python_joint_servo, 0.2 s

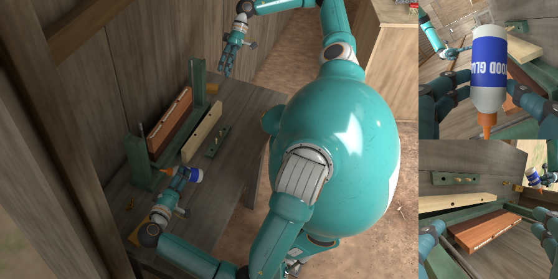R joints 74 93 -63 111 -39 59 102, 414 -216 264, 0 73 -68, -14 68 72, 110, tips 0 -64 145, 12 63 147, -12 63 147. L joints 12 34 13 103 116 -85 -98, 381 212 171, 13 -99 -11, 43 16 -89, 38, tips 0 29 146, 12 -27 146, -12 -27 146. Torso joints 470. Base. Camera -11 824 1162, 28 -60 -75, -91 -42 0
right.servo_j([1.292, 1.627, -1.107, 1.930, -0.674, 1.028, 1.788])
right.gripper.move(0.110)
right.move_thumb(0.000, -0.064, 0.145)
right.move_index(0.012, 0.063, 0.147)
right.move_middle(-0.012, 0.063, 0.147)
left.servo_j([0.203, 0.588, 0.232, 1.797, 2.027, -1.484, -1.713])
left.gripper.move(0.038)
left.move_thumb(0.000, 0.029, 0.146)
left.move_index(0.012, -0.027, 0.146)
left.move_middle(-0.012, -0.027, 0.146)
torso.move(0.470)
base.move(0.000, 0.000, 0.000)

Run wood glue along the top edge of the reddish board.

left.servo_j([0.183, 0.610, 0.268, 1.790, 2.011, -1.546, -1.869])
left.gripper.move(0.024)
left.move_thumb(0.000, 0.007, 0.138)
left.move_index(0.012, -0.010, 0.140)
left.move_middle(-0.012, -0.010, 0.141)
